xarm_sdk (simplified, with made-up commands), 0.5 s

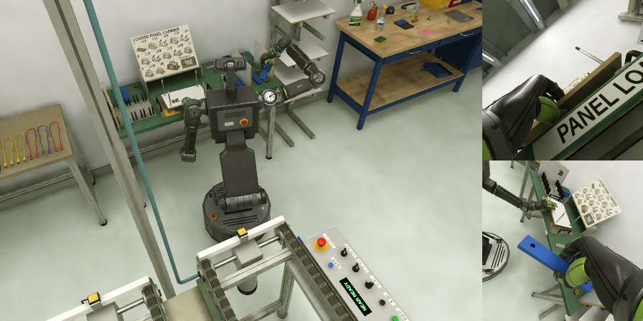R 342 -276 1166, 1 1 -100, 43 90 1, 25, tips 15 26 124, 21 66 125, 4 66 125, -13 65 122, -27 63 109. L 473 246 900, 99 14 -4, -6 18 -98, 18, tips 16 -31 124, 20 -65 125, 4 -63 125, -12 -61 121, -26 -62 108. Base. Camera -1589 242 2442, 67 -12 -73, -19 -98 -1
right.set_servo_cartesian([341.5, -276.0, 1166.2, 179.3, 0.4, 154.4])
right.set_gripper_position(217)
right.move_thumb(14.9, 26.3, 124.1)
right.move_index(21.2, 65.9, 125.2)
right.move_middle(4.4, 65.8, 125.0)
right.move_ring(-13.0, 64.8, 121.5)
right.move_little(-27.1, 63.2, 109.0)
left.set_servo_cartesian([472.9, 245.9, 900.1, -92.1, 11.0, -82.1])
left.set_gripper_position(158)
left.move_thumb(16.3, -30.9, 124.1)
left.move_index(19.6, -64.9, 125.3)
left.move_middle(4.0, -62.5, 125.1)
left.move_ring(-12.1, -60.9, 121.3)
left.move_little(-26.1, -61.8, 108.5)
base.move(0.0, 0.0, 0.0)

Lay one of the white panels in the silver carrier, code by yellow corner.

right.set_servo_cartesian([341.3, -276.2, 1166.5, 179.4, 0.3, 154.4])
right.set_gripper_position(85)
right.move_thumb(15.7, 50.3, 116.2)
right.move_index(20.5, 53.6, 121.5)
right.move_middle(4.7, 59.9, 123.0)
right.move_ring(-12.6, 60.1, 120.0)
right.move_little(-27.0, 63.2, 109.0)
left.set_servo_cartesian([472.2, 245.8, 897.1, -93.5, 10.9, -82.4])
left.set_gripper_position(176)
left.move_thumb(14.3, -28.9, 124.1)
left.move_index(20.6, -64.1, 125.8)
left.move_middle(4.0, -63.4, 125.1)
left.move_ring(-12.1, -62.4, 121.4)
left.move_little(-27.1, -64.4, 109.4)
base.move(-0.1, 0.0, 0.0)
